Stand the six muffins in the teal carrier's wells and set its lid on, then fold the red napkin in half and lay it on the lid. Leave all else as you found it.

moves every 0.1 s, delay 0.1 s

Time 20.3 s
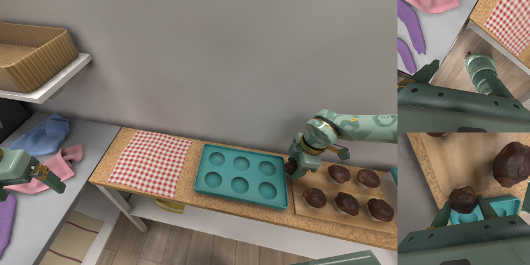C551 R582646328500600500486500401060e623549286 L408603287499600500599501517110e376504239 E492550

R496474500500499500497
R480477503500493500496
R463487507500487500508
R454494510500485499508
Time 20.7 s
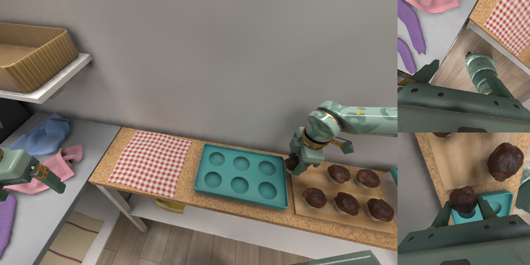C551 R576638330500600500493500400058e621546290 L408603287499600500599501517110e376504240 E492550

R451498511500484500500
R450499510500483501500e465501532
R450499509500482500500
R450499510500482500508
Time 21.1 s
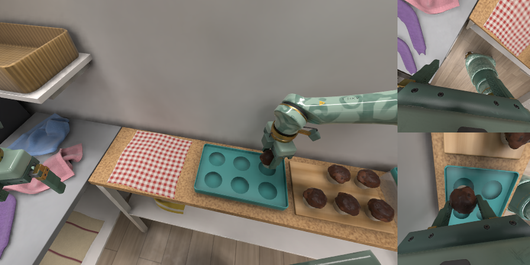C551 R554637334500600500519500402057e606546303 L408603287499600500599501517110e376504239 E492550

R449500510500483501500
R449499510501483501500
R451499509501484500500
R457501509500486500508
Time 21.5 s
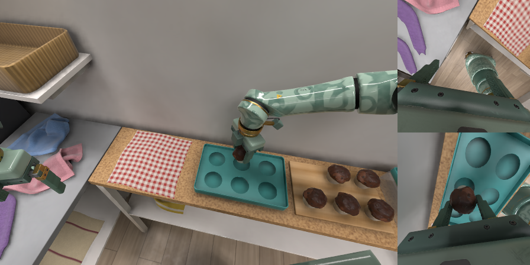C551 R529637338500600500547500412055e587548312 L408603287499600500599501517110e376504239 E492550

R464503507500489500500
R478503504
R491502502501499501500
hold
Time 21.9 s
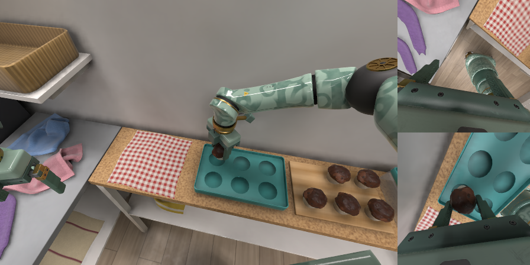C551 R518638340500600500556500417055e577550314 L408603287499600500599501517110e377504239 E492550

R501499499500500500508
R501499499
hold
hold
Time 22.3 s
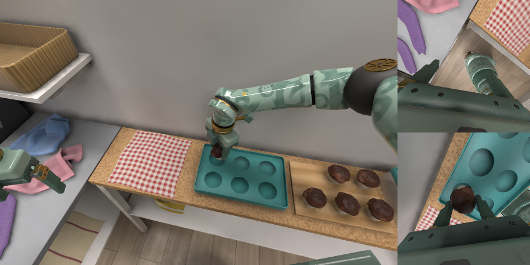C551 R518638340500600500556500417054e577550314 L408603287499600500599501517110e376504239 E492550

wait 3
R501500500
hold
R500500499500500500508
R500499499
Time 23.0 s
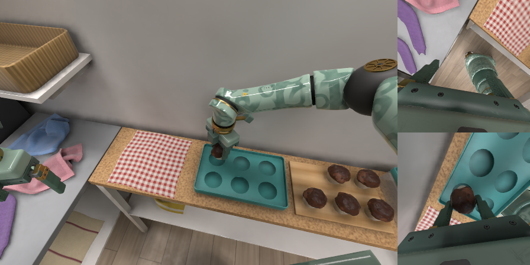C551 R518639340500600500556500417053e577550314 L408603287499600500599501517110e376504239 E492550

hold
hold
hold
R499509502
R499518503
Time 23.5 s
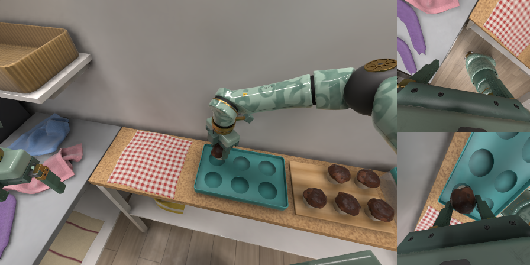C551 R518640341500600500556500417053e576551314 L408603287499600500599501517110e376504239 E492550

R499521502
R500519501500500500527
R500511500
hold
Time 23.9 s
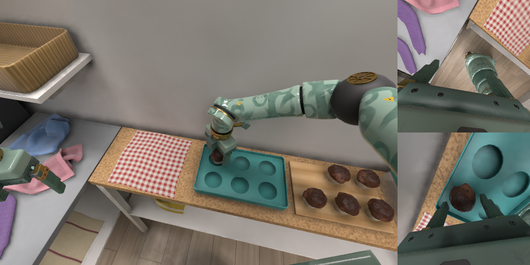C551 R518648341500600500556499417080e574556314 L408603287499600500599501517110e376504239 E492550

hold
hold
hold
R501487499
R503473498
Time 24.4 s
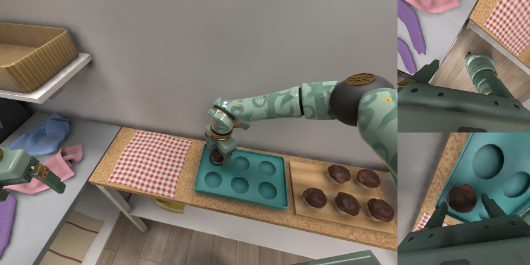C551 R518646341500600500556500417080e575554314 L408603287499600500599501517110e376504239 E492550

R513468492
R526469485
R537480480500500500500
R543493476
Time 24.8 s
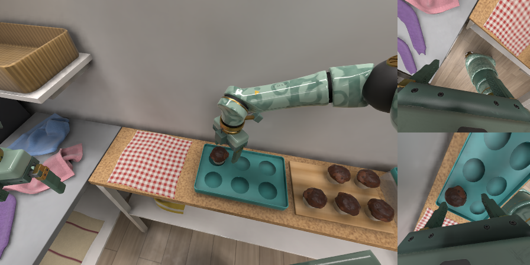C551 R528634336500600501556500417080e588545312 L408603287500600500599500517110e376504239 E492550

R545499474
R545500474
R545500474
R546501474
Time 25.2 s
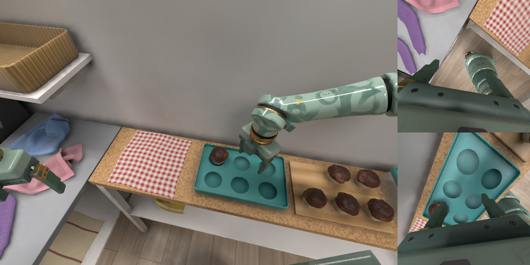C551 R548633325500600500556501417080e607543302 L408603287500600500599500517110e376504239 E492550

R546501475
R545500475
R545500474
R545500474e533503453
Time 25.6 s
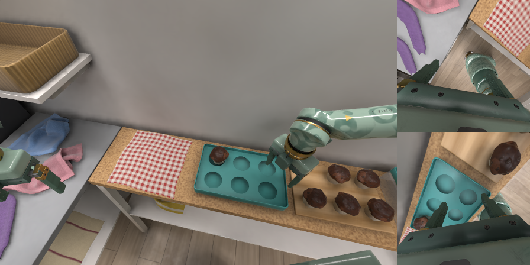C551 R571633313500600500556500417080e624542286 L408603287500600500599500517110e376504239 E492550

R545500475e530505449
R543500476e525504448
R537500479
R528500484
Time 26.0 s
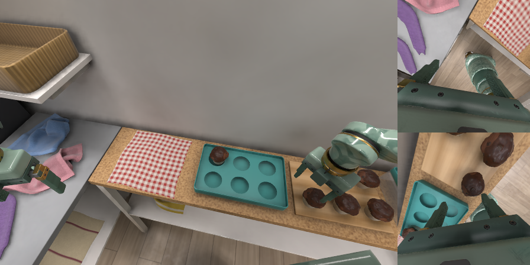C551 R589633304500600500556500417080e636543264 L408603287500600500599500517110e376504240 E492550

R515500491
R506500497
hold
hold
